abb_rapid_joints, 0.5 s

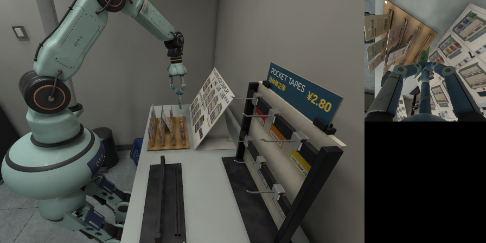R joints -41 33 88 -19 59 52, 428 314 171, 8 -20 -98, 100 0 8, 0, tips 0 -8 146, 5 4 146, -6 4 145. Torso joints 287. Base. Camera 400 -563 530, 3 85 -53, 100 -5 -2
MoveAbsJ [-41.2,33.2,87.9,-19.1,59.4,52.1], vmax, fine, tool0;
g_MoveTo 0.0;
Set_thumb [0.0,-8.0,146.2];
Set_index [4.9,4.3,145.8];
Set_middle [-6.2,4.3,145.1];
Set_torso [286.9];
Set_base [0.0,0.0,0.0];

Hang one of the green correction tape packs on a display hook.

MoveAbsJ [-38.4,25.5,87.3,-17.6,67.3,46.6], vmax, fine, tool0;
g_MoveTo 4.6;
Set_thumb [0.0,6.0,138.3];
Set_index [-10.7,-6.0,134.0];
Set_middle [9.9,-6.3,133.8];
Set_base [-0.1,-0.2,0.0];
